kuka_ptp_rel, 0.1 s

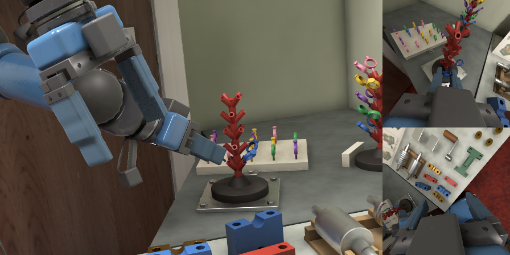R joints -2 -8 130 0 -102 31, 433 -205 213, 34 1 -94, -46 -87 -18, 94. L joints -40 3 81 -56 -77 89, 503 90 91, 64 51 -57, 62 -78 0, 22. Torso joints 788. Base. Camera 548 -781 350, -8 97 -24, 99 5 -11

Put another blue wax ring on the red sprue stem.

L: PTP_REL {A1 0.25, A2 0.15, A3 -0.53, A4 -0.07, A5 0.45, A6 0.09}
L: GRIP(20.7)
